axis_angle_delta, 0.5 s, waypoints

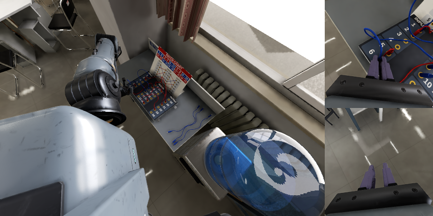R -278 37 820, -51 5 -86, -2 100 7, 24. L 46 661 867, 25 60 -76, 92 -38 0, 10. Base. Head 74 69. Camera 176 55 1744, 10 35 -93, 96 -27 0

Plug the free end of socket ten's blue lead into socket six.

right position: 0.0 -0.3 0.1; rotation: -0.99 0.17 0.00 0.1
left position: 0.1 0.0 0.0; rotation: -0.72 0.20 -0.66 0.7; gripper: 2.4
base: 0.0 0.0 0.0
